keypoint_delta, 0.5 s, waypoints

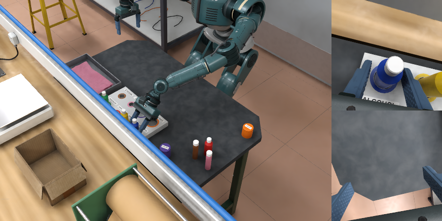R -201 1047 1641, 0 99 -12, -75 -8 -65, 110. L -143 1158 1060, -52 71 -47, -67 -1 74, 48. Base. Camera 1212, -1 71 71, 100 1 0

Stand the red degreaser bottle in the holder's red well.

R500500500 L506490505497499504503499497 B500500500
